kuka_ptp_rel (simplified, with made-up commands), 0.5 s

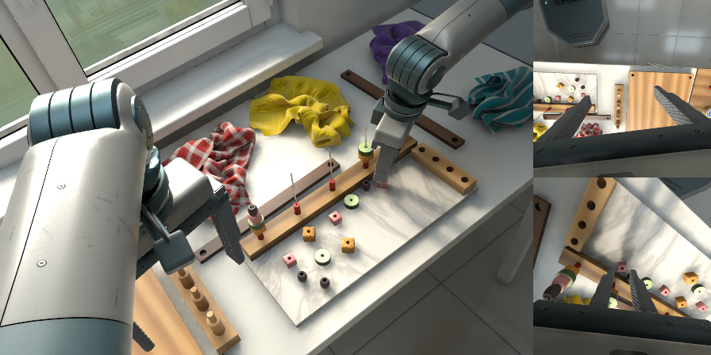R joints 100 33 -98 117 -92 81 -111, 556 -106 64, 15 4 -99, -26 96 0, 30. L joints -22 136 35 105 132 -83 36, 507 348 302, 0 0 -100, 0 100 0, 128. Torso joints 575. Camera 219 410 780, 54 -38 -76, -70 -69 -15

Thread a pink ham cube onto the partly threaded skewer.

R: PTP_REL {A1 -1.68, A2 -0.03, A3 -0.87, A4 0.00, A5 -2.08, A6 -0.94, A7 0.28}
